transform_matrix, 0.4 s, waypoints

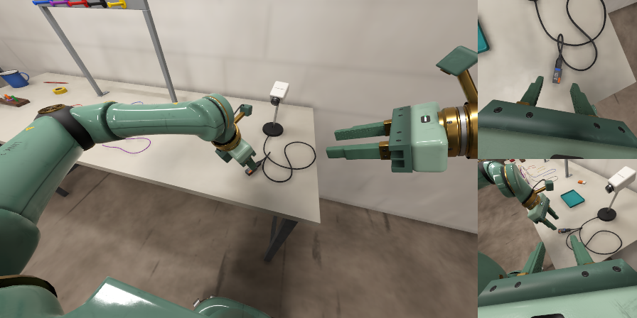R 459 -99 1059, 28 77 -57, 94 -34 1, 50. L 512 90 900, 36 -28 -89, -59 -80 1, 54. Camera 192 22 1260, 65 18 -74, 27 -96 0
right matrix: 0.191 0.939 0.285 0.459 0.542 -0.343 0.767 -0.099 0.818 0.008 -0.575 1.059; gripper: 0.050
left matrix: 0.717 -0.595 0.364 0.512 -0.526 -0.804 -0.277 0.090 0.457 0.006 -0.889 0.900; gripper: 0.054

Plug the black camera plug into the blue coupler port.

left matrix: 0.718 -0.595 0.362 0.499 -0.527 -0.804 -0.275 0.100 0.455 0.006 -0.891 0.952
